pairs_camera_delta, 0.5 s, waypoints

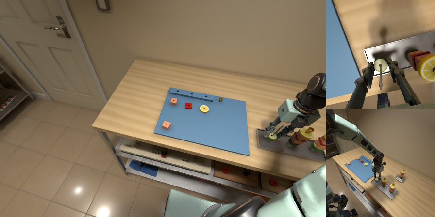R 476 110 675, 0 63 78, 97 20 -16, 38. Base. Camera 659, 0 -63 -78

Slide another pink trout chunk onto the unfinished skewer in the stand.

position x=+0 y=-8 z=-10 grip=+12 | base forward=+0 left=+0 turn_left=+0.0
